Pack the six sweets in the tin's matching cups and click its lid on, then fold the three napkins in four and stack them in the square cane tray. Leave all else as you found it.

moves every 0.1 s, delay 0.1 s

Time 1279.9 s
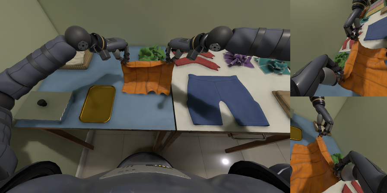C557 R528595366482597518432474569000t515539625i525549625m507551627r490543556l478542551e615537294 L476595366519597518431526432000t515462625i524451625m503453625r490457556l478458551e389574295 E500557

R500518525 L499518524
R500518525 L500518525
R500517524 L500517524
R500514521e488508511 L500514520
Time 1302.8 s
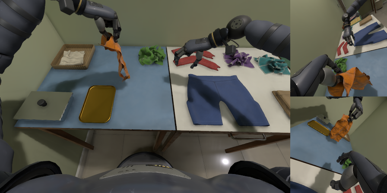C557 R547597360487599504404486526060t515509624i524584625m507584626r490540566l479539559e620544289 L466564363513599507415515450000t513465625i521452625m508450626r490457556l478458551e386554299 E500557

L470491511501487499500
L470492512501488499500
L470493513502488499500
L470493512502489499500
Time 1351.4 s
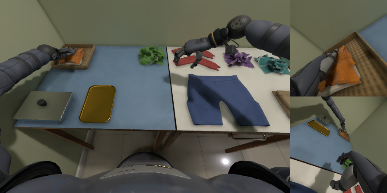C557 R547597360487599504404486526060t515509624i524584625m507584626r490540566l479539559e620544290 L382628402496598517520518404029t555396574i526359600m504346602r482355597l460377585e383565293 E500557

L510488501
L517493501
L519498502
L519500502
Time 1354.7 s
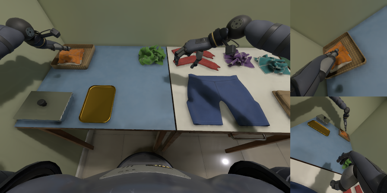C557 R547597360487599504404486526060t515509624i524584625m507584626r490540566l479539559e620544290 L385608378503598480514480403029t555396574i526359600m505346602r482355597l460377585e374552285 E500557

L496495492496500499500
L498497495497500499500
hold
hold
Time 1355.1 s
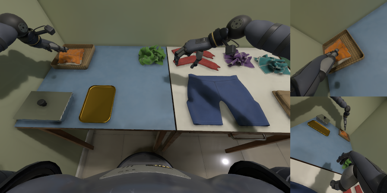C557 R547597360487599504404486526060t515509624i524584625m507584626r490540566l479539559e620544290 L384606375504597476513475404029t555396574i526359600m505346602r482355597l460377585e374551284 E500557

L500500500
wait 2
L499502500501500501500
L499504501502500501500
L498506502503501500500
L496509503505501500500
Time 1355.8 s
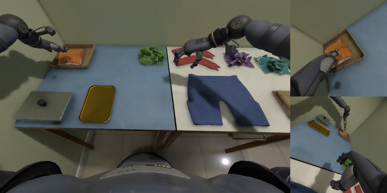C557 R547597360487599504404486526060t515509624i524584625m507584626r490540566l479539559e620544290 L384608376503597478513478403029t555396574i526359600m505346602r482355597l460377585e373552283 E500557

L495513504506501501500
L495514505507501501500
L495515506507501501500
L495514505507501501500
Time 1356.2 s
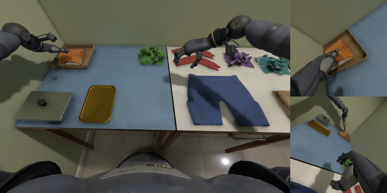C557 R547597360487599504404486526060t515509624i524584625m507584626r490540566l479539559e620544290 L382613378502599487511487402029t555396574i526359600m505346602r482355597l460377585e372555281 E500557

L496515504506501500500
L497516503504501500500
L498517502
L500516501
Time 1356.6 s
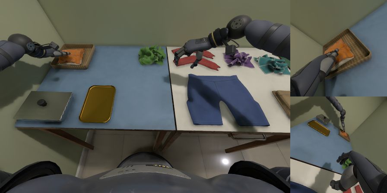C557 R547597360487599504404486526060t515509624i524584625m507584626r490540566l479539559e620544290 L380621380501600494510494401029t555396574i526359600m505346602r482355597l460377585e372558281 E500557

L501513501
L500511500
L500507500
L500504500
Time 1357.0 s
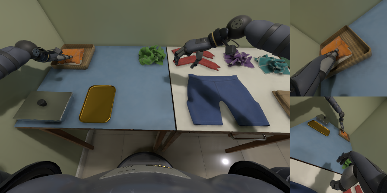C557 R547597360487599504404486526060t515509624i524584625m507584626r490540566l479539559e620544290 L380626380501600494510494401029t555396574i526358600m505346602r482355597l460377585e373560281 E500557

L500503500m499500500
L500502500500500500500m499500499
hold
Lm500500499r500500501
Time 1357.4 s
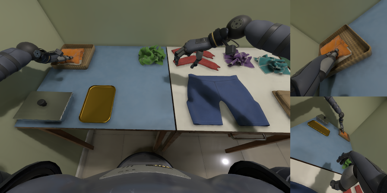C557 R547597360487599504404486526060t515509624i524584625m507584626r490540566l479539559e620544290 L380627381501600495510495401029t555396574i526358599m504346602r483355597l460377585e373560281 E500557

Lm500500498
Lm500501498
hold
Lm500499495
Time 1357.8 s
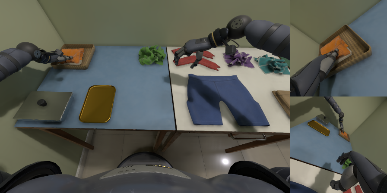C557 R547597360487599504404486526060t515509624i524584625m507584626r490540566l479539559e620544290 L380627381501600495510495401029t555396574i527358599m504347602r483355597l460377585e373560281 E500557

hold
L500498500r499501501
L500496500m500498499
L500491499m500498500
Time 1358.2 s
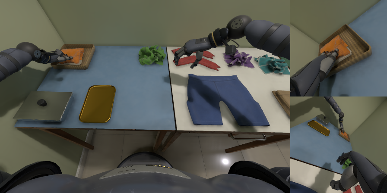C557 R547597360487599504404486526060t515509624i524584625m507584626r490540566l479539559e620544290 L380626380501600495510495401029t555396574i527358599m504346598r482355598l460377585e373560281 E500557

L501486499r500500499
L502483497m500502503e497491498
L505483494499500500500m500503505e496489495
L509486490496500500500
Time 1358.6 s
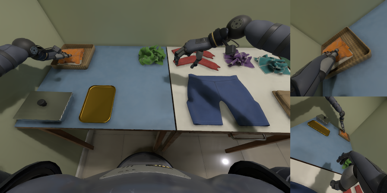C557 R547597360487599504404486526060t515509624i524584625m507584626r490540566l479539559e620544290 L381620379501600494510494401030t555396574i527358599m504345599r482356598l460377585e371556279 E500557

L512491488494500499500
L514494487494500499500m500501501
L514495486494500500500
L511501488495500500500
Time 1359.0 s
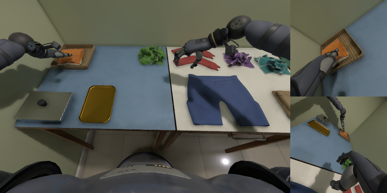C557 R547597360487599504404486526060t515509624i524584625m507584626r490540566l479539559e620544289 L386617374501599486510486401029t555396574i527358599m504347602r482356597l460377585e371554278 E500557

L507511492
L504516496499500499500
L501515499
L500511500
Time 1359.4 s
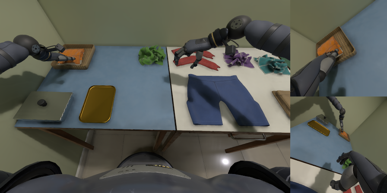C557 R547597360487599504404486526060t515509624i524584625m507584626r490540566l479539559e620544290 L389621370502598483510483402029t555396574i527358599m504347602r482356597l460377585e371556278 E500557

L500506500
hold
L500501500
hold
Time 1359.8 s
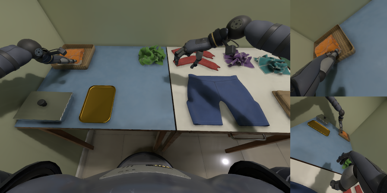C557 R547597360487599504404486526060t515509624i524584625m507584626r490540566l479539559e620544290 L389624371502599483510483402029t555396574i527358599m504347602r482356597l460377585e371557278 E500557

hold
L500497499
L500492499
L501485499
L502479499
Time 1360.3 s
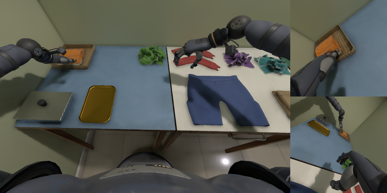C557 R547597360487599504404486526060t515509624i524584625m507584626r490540566l479539559e620544290 L389621370502598483510483402029t555396574i527358599m504347602r482356597l460377585e370556278 E500557

L504473499
L507471499500501500500
L512473500500505500500
L517476501501509500500
